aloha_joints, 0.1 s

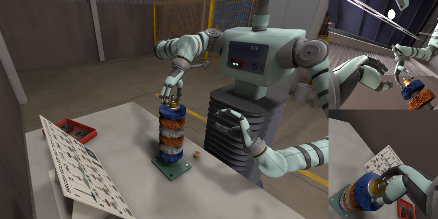R joints 83 34 -59 98 83 -107 102, 537 -5 315, 0 0 -100, 99 13 0, 49, tips 12 8 105, 20 70 105, 5 70 105. L joints 24 46 -33 89 -7 69 28, 472 155 291, 37 -93 0, 0 0 -100, 29, tips 13 -19 105, 21 -60 105, 6 -60 105. Torso joints 262. Base. Camera 914 438 585, -54 -70 -46, -79 61 0
[0.411, 0.805, -0.572, 1.557, -0.123, 1.207, 0.497, 0.35, 0.013, -0.019, 0.105, 0.021, -0.060, 0.105, 0.006, -0.060, 0.105, 1.447, 0.590, -1.032, 1.713, 1.453, -1.866, 1.785, 0.61, 0.012, 0.008, 0.105, 0.020, 0.070, 0.105, 0.005, 0.070, 0.105, 0.262, 0.000, 0.000, 0.000]

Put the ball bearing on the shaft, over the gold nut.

[0.411, 0.805, -0.571, 1.558, -0.123, 1.207, 0.497, 0.35, 0.013, -0.018, 0.105, 0.021, -0.060, 0.105, 0.006, -0.060, 0.105, 1.476, 0.595, -1.022, 1.710, 1.492, -1.887, 1.790, 0.60, 0.012, 0.008, 0.105, 0.020, 0.071, 0.105, 0.005, 0.070, 0.105, 0.262, 0.000, 0.000, 0.000]
